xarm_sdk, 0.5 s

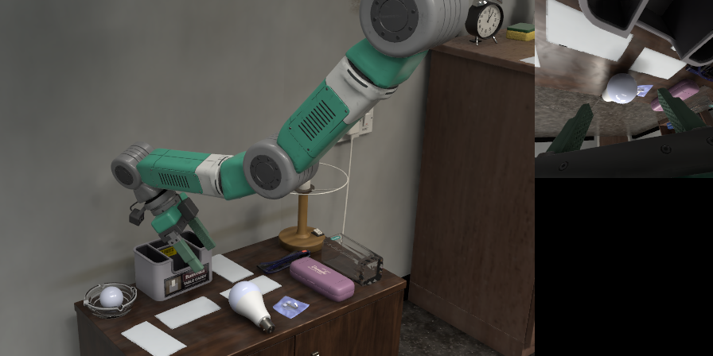R 434 81 537, -43 -39 -81, 67 -74 0, 87. Base. Camera -744 820 1269, 74 -56 -38, -60 -80 1
arm.set_servo_cartesian([433.7, 80.6, 536.7, -179.9, 35.9, 42.4])
arm.set_gripper_position(674)
base.move(0.0, 0.0, 0.0)

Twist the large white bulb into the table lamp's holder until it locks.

arm.set_servo_cartesian([418.9, 54.0, 522.8, -179.8, 36.1, 20.9])
arm.set_gripper_position(698)
